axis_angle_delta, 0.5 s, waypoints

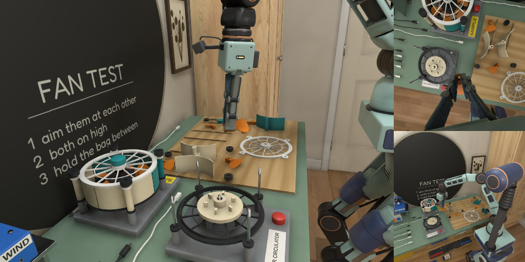R 466 349 238, 9 4 -99, 43 -90 0, 13. Base. Camera 321 929 442, 35 -87 -36, -94 -35 -6

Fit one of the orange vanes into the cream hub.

position: -3.1 9.4 -7.0; rotation: 0.07 -0.12 0.99 4.0; gripper: 0.0
base: 0.0 0.0 0.0
